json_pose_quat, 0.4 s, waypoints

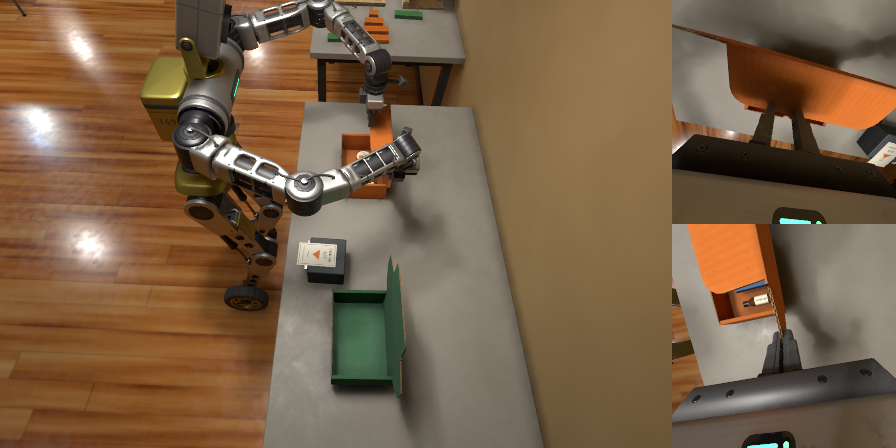R 564 -110 189, -1 36 -93, 100 2 -1, 2. L 498 87 228, 0 0 -100, 3 -100 0, 25. Base. Camera 402 -887 1117, -1 54 -84, 100 3 1
{"right": {"position": [0.564, -0.110, 0.189], "rotation": [0.133, -0.688, -0.702, -0.125], "gripper": 0.002}, "left": {"position": [0.498, 0.087, 0.228], "rotation": [0.001, 1.000, 0.013, -0.002], "gripper": 0.025}, "base": [0.000, 0.000, 0.000]}

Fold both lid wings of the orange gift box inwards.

{"right": {"rotation": [0.133, -0.687, -0.703, -0.125], "gripper": 0.004}, "left": {"position": [0.476, 0.101, 0.239], "rotation": [0.013, 0.999, -0.043, 0.004]}}
